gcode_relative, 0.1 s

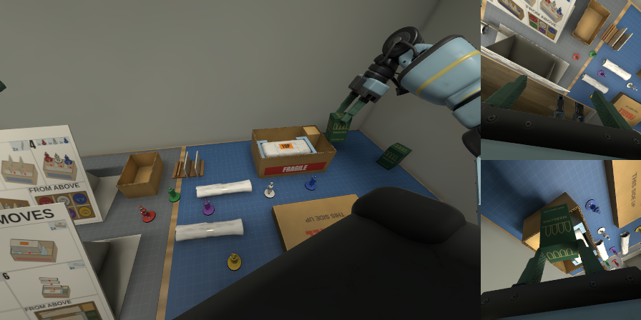R 473 -569 217, 9 39 -92, -81 57 16, 53. L 517 223 427, 0 0 -100, 0 -100 0, 110. Base. Head -26 46. Camera 180 -35 505, 63 -30 -72, -44 -90 0

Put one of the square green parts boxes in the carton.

T1 G91 G1 X-1.2 Y10.5 Z0.0 A1.3 B-0.7 C3.7 S47.0
